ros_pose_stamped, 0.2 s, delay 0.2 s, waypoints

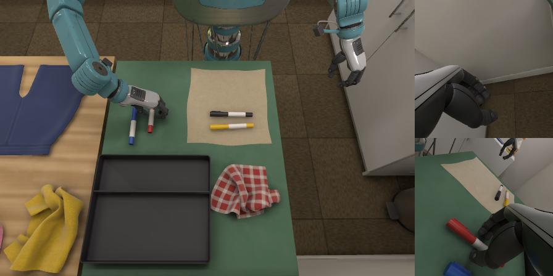R 425 -253 16, 0 0 -100, 6 100 0, 33, tips 15 23 124, 21 71 126, 4 71 125. L 339 330 66, 2 -3 -100, -82 -58 0, 25, tips 15 -27 125, 22 -66 125, 5 -67 126. Base. Camera 795 -90 699, -38 1 -93, 2 100 1
right_pose: {position: {x: 0.4249, y: -0.2534, z: 0.0157}, orientation: {x: 0.031, y: 1.000, z: 0.000, w: 0.001}}
right_gripper: {position: 0.0331}
right_thumb: {thumb_x: 0.0153, thumb_y: 0.0230, thumb_z: 0.1239}
right_index: {index_x: 0.0210, index_y: 0.0712, index_z: 0.1257}
right_middle: {middle_x: 0.0038, middle_y: 0.0709, middle_z: 0.1250}
left_pose: {position: {x: 0.3388, y: 0.3302, z: 0.0663}, orientation: {x: 0.888, y: -0.460, z: 0.014, w: 0.008}}
left_gripper: {position: 0.0250}
left_thumb: {thumb_x: 0.0154, thumb_y: -0.0269, thumb_z: 0.1245}
left_index: {index_x: 0.0215, index_y: -0.0664, index_z: 0.1252}
left_middle: {middle_x: 0.0045, middle_y: -0.0673, middle_z: 0.1257}
base: {forward: 0.0000, left: 0.0000, turn_left: 0.000}

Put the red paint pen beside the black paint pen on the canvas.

right_pose: {position: {x: 0.4249, y: -0.2533, z: 0.0162}, orientation: {x: 0.038, y: 0.999, z: 0.000, w: 0.002}}
right_gripper: {position: 0.0241}
right_thumb: {thumb_x: 0.0152, thumb_y: 0.0266, thumb_z: 0.1239}
right_index: {index_x: 0.0210, index_y: 0.0653, index_z: 0.1248}
right_middle: {middle_x: 0.0038, middle_y: 0.0659, middle_z: 0.1250}
left_pose: {position: {x: 0.3389, y: 0.3301, z: 0.0662}, orientation: {x: 0.889, y: -0.457, z: 0.015, w: 0.007}}
left_gripper: {position: 0.0255}
left_thumb: {thumb_x: 0.0155, thumb_y: -0.0270, thumb_z: 0.1245}
left_index: {index_x: 0.0215, index_y: -0.0658, index_z: 0.1251}
left_middle: {middle_x: 0.0046, middle_y: -0.0673, middle_z: 0.1257}
base: {forward: 0.0000, left: -0.0001, turn_left: 0.000}
